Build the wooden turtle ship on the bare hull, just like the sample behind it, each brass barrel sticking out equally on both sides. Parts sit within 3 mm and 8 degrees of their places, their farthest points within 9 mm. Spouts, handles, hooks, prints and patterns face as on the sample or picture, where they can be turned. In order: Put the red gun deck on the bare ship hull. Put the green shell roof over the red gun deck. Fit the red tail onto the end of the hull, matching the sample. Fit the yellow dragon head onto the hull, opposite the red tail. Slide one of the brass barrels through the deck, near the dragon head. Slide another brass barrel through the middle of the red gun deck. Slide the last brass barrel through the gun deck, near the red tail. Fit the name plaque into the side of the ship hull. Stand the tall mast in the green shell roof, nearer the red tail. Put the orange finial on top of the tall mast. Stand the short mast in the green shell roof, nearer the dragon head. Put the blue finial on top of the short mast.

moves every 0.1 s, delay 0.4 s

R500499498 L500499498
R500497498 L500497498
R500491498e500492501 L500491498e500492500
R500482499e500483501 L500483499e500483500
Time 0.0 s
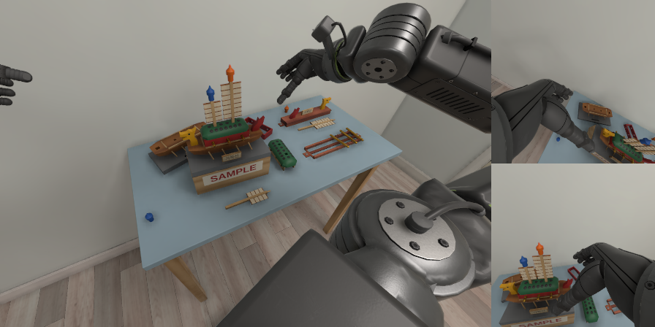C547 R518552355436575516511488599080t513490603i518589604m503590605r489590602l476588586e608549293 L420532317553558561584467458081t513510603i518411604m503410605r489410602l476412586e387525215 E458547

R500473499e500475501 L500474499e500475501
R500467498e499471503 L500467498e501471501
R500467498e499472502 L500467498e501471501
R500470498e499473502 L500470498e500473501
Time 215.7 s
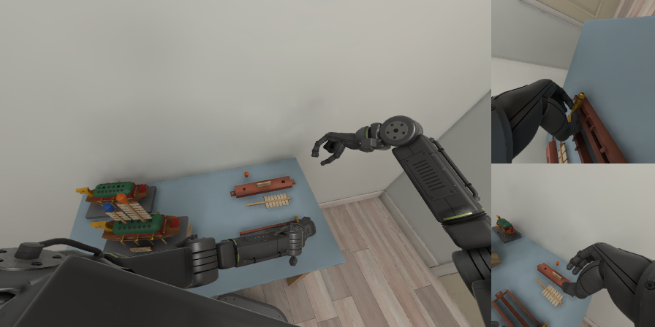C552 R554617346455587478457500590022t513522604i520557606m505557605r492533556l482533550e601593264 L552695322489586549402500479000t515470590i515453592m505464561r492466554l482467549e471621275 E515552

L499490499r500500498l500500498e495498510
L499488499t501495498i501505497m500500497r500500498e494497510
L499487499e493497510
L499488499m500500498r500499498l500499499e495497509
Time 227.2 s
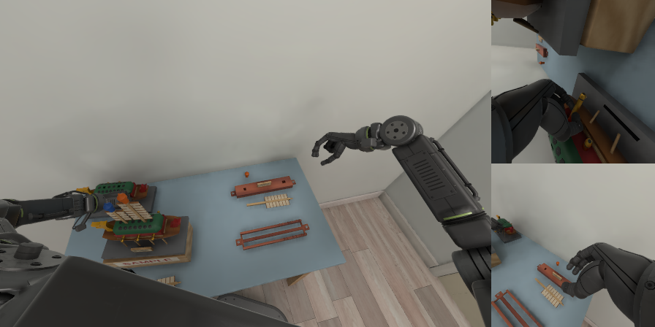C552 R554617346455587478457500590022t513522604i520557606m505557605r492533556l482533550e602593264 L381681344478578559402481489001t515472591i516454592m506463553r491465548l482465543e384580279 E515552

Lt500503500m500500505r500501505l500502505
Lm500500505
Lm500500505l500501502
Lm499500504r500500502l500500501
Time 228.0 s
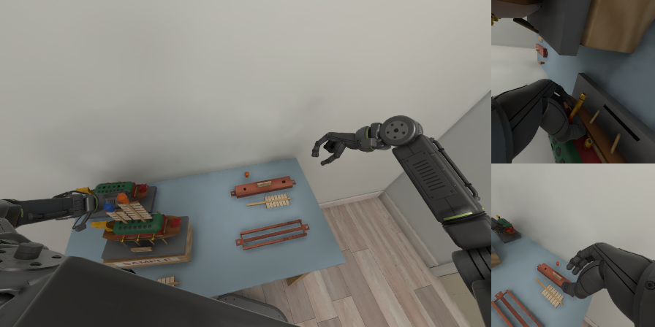C552 R554617346455587478457500590022t513522604i520557606m505557605r492533556l482533550e602593264 L381681344478578559402481489010t515477591i515445591m506463560r491466552l482467547e384580279 E515552

L502501483501499500500l500500501
L502501482
L502501482
L501500486500499500500
hold
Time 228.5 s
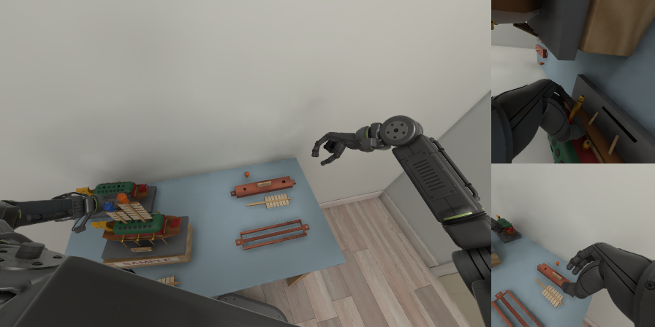C552 R554617346455587478457500590022t513522604i520557606m505557605r492533556l482533550e602593263 L381682342478578559402481489010t515477591i515445591m505464562r491466555l482467549e384580278 E515552

L501499496
hold
hold
hold
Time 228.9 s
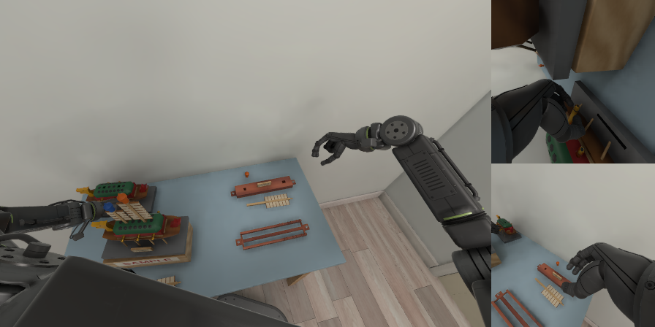C552 R554617346455587478457500590022t513522604i520557606m505557605r492533556l482533550e602593264 L382682337478578559403481488010t515477591i515445591m505463562r491466555l482467550e382578275 E515552

L500500498501501500500t499495500i500504501
L500500498502502501500
Lt500496500i501505500
Li501506500
Lt501499500i501506500
Lt500499500i500505500
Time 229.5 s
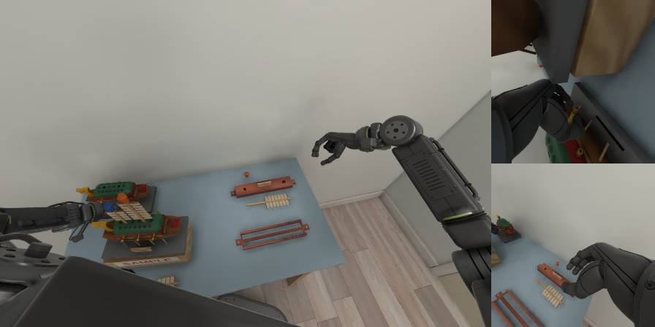C552 R554617346455587478457500590022t513522604i520557606m505557605r492533556l482533550e602593264 L382682336478578559403482487009t515476591i515446592m505463562r491466555l482467550e382578275 E515552

Lt500497500i500501500
Lt500499499i500502498
Lt500496497i501505496m500500498r500500498l500500498
L501498499498500500500m500500497l501500498
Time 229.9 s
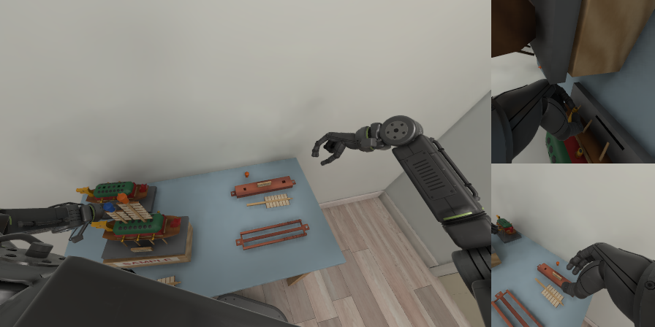C552 R554617346455587478457500590022t513522604i520557606m505557605r492533556l482533550e602593264 L381682336478577560402481489002t515472591i516452592m506463562r491466555l482467550e382578275 E515552

L501497499496500499500t501495498i501506498r500500498
L501495500492499499500m500500497r500500498l501499498
L500494501489499499500r500500498
L500493501489499499500m500500497r500500498l500500498
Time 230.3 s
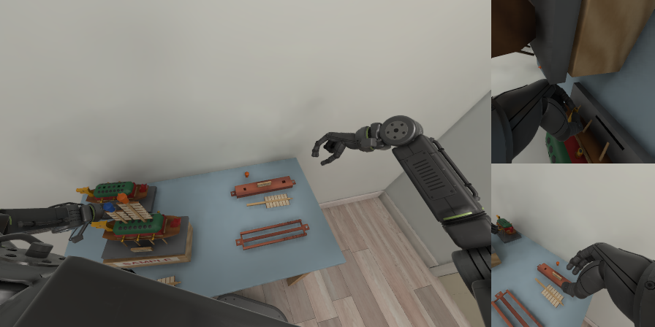C552 R554617346455587478457500590022t513522604i520557606m505557605r492533556l482533550e602593264 L381682336478577560403481489000t515472590i516454592m506463562r491466555l482467550e382578275 E515552

L500494500491499499500
Lm500500497r500500498l500500498
L501498499497500500500
hold
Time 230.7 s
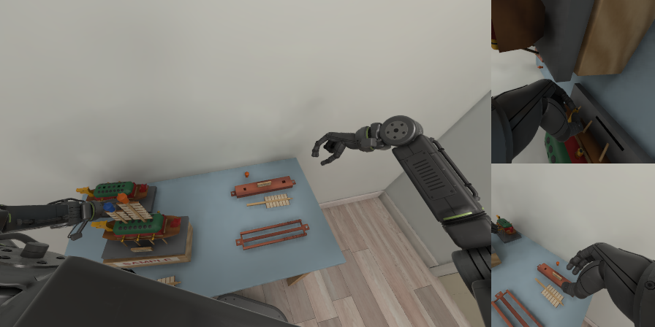C552 R554617346455587478457500590022t513522604i520557606m505557605r492533556l482533550e602593264 L382682336478581554402481489000t515472591i516455592m506463558r492466552l483466547e382577276 E515552

Lm500499498r500499498l500499498
hold
hold
L501499501
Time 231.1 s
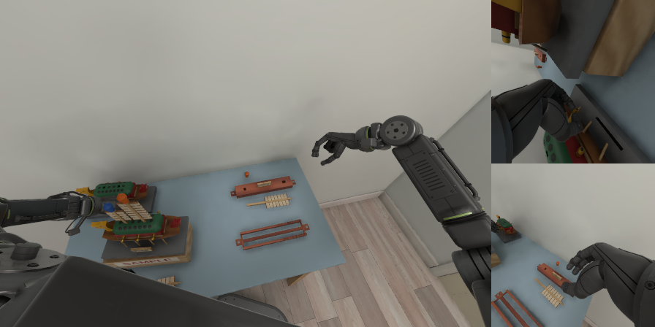C552 R554617346455587478457500590022t513522604i520557606m505557605r492533556l482533550e602593263 L381681336479585548402481490000t515472591i516455592m506463555r492466550l482467545e382575278 E515552

L501498504i501505497r500499499l500499500
L501498507
L501499508
L500499508
L500499507
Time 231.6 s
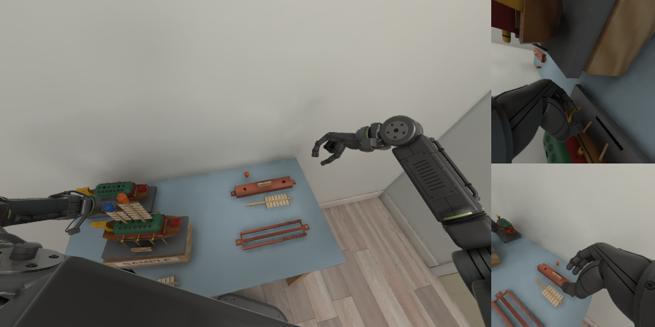C552 R554617346455587478457500590022t513522604i520557606m505557605r492533556l482533550e602593264 L382681336479586547402481491001t515472591i516455592m506462553r492465548l482466543e382575278 E515552

hold
hold
hold
hold
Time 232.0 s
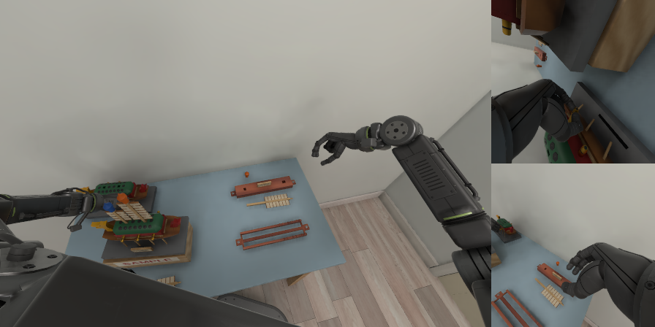C552 R554617346455587478457500590022t513522604i520557606m505557605r492533556l482533550e602593264 L382681339479586547402481491001t515472591i516455592m506462553r492464547l482465543e383576279 E515552

hold
L501499501
L500499503
L500499505
L500499505
hold
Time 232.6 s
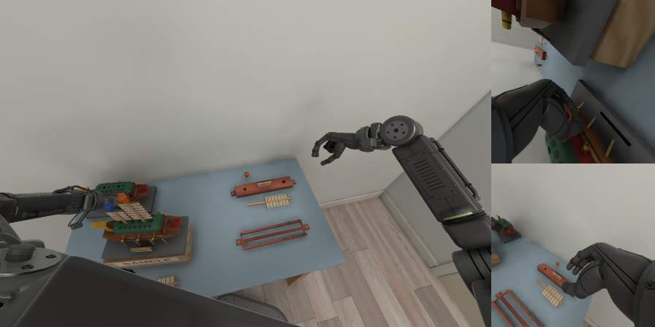C552 R554617346455587478457500590022t513522604i520557606m505557605r492533556l482533550e602593264 L381680340479586547402481491001t515472591i516455592m506462553r492464547l482465543e383577280 E515552

hold
hold
hold
hold
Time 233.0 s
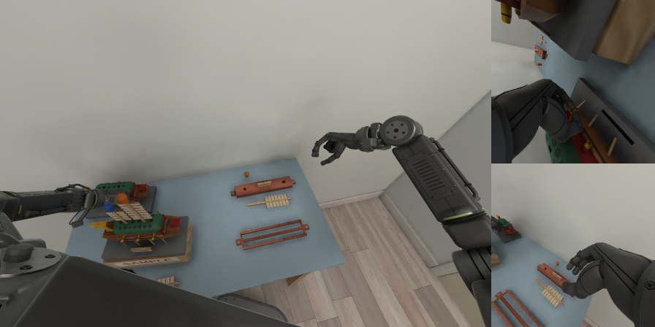C552 R554617346455587478457500590022t513522604i520557606m505557605r492533556l482533550e602593263 L381681342479586547402481491001t515472591i516455592m506462553r492464547l482465543e384578281 E515552

L501499500503500500500
L500499501505501501500
L500499502508501501500
L500499502510502501500
L500499504511502501500
L500499505511502501500
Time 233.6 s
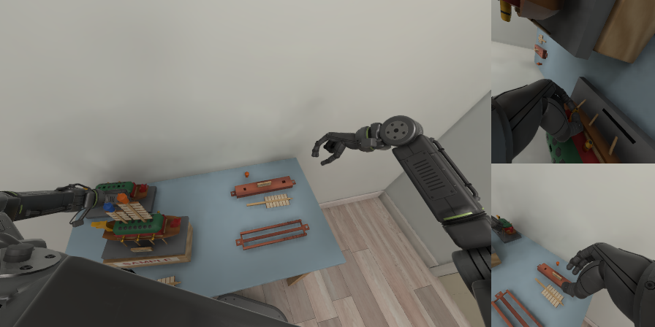C552 R554617346455587478457500590022t513522604i520557606m505557605r492533556l482533550e602593263 L381681342479585548402481490001t515472591i516455592m506462553r492464547l482465543e384578281 E515552

L500499505510502501500
L500498504508501501500
hold
hold
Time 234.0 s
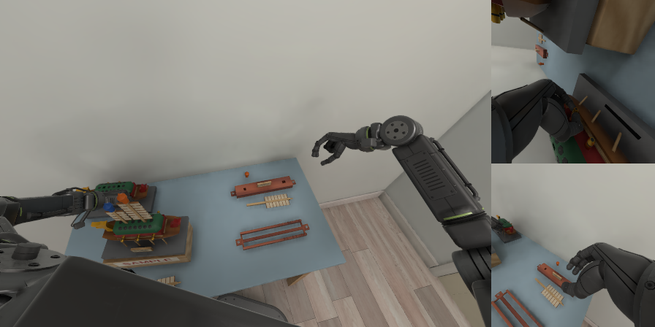C552 R554617346455587478457500590022t513522604i520557606m505557605r492533556l482533550e602593264 L381680344479579557402481490001t515472591i516455592m506462553r492464547l482465543e384579279 E515552

L501499499
hold
hold
Lt500497499i501503499
